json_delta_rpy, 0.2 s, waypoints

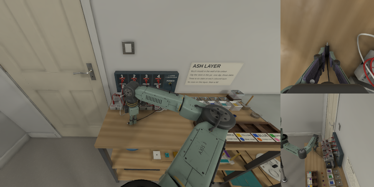R 652 60 818, -2 3 -100, 92 40 0, 11. Base. Camera 243 2 1338, 81 1 -59, 2 -100 0

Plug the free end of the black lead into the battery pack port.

{"arm": {"position": {"x": -0.8, "y": -10.0, "z": 27.0}, "rotation": {"roll": 0.0, "pitch": -0.5, "yaw": 0.0}, "grip": 0.00}, "base": {"forward": -0.1, "left": 0.0, "turn_left": 0.0}}
